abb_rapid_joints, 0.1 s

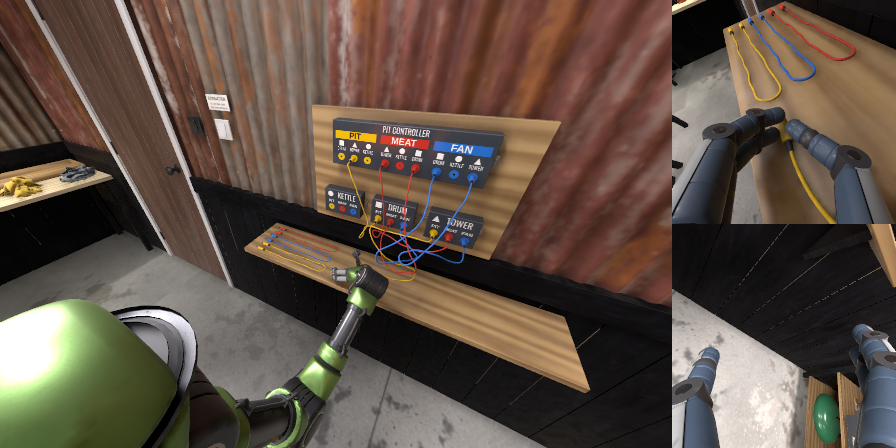R joints 6 -40 132 18 -63 27, 383 -245 738, 85 -24 -47, 23 -63 74, 126, tips 0 -75 146, 12 74 147, -12 74 147. L joints -9 17 101 -31 -73 129, 648 311 880, 21 85 -49, 86 -40 -32, 2, tips 0 10 144, 12 -7 145, -12 -10 146. Torso joints 491. Base. Head 27 34. Camera 110 40 1515, 73 38 -57, 46 -89 0
T_ROB_R: MoveAbsJ [6.2,-40.4,132.0,17.8,-63.0,27.3], vmax, fine, tool0;
T_ROB_R: g_MoveTo 126.1;
T_ROB_R: Set_thumb [0.0,-74.9,145.6];
T_ROB_R: Set_index [11.5,73.7,146.7];
T_ROB_R: Set_middle [-11.5,73.7,146.7];
T_ROB_L: MoveAbsJ [-8.7,17.0,101.1,-31.2,-73.0,129.2], vmax, fine, tool0;
T_ROB_L: g_MoveTo 2.1;
T_ROB_L: Set_thumb [0.0,10.4,144.0];
T_ROB_L: Set_index [11.5,-7.5,145.5];
T_ROB_L: Set_middle [-11.5,-10.3,146.4];
Set_torso [490.9];
Set_base [0.0,0.0,0.0];
Set_head [27.4,34.4];

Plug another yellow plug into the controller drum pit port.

T_ROB_R: Set_thumb [0.0,-74.8,145.6];
T_ROB_R: Set_index [11.5,73.6,146.8];
T_ROB_R: Set_middle [-11.5,73.6,146.8];
T_ROB_L: MoveAbsJ [-8.7,17.0,100.9,-31.1,-72.8,129.4], vmax, fine, tool0;
T_ROB_L: g_MoveTo 13.0;
T_ROB_L: Set_thumb [0.0,16.4,146.0];
T_ROB_L: Set_index [11.5,-13.9,146.8];
T_ROB_L: Set_middle [-11.5,-14.4,146.4];
